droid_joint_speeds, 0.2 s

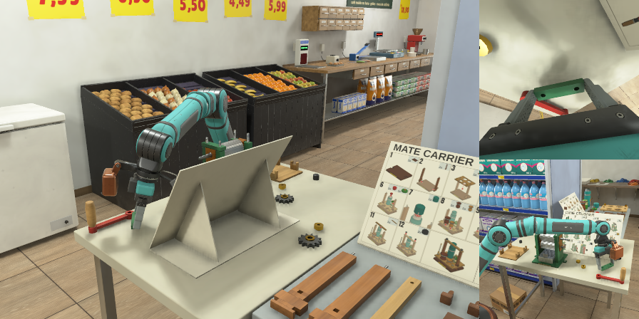R joints 39 35 61 -15 77 68, 769 -650 860, -7 -27 -96, 97 -26 0, 92. Base. Camera 1889 -863 1401, -85 42 -31, 44 90 0

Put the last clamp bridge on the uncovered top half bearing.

[0.00, 0.01, -0.10, 0.00, 0.08, -0.02, 0.26, 0.000, 0.000, 0.00]
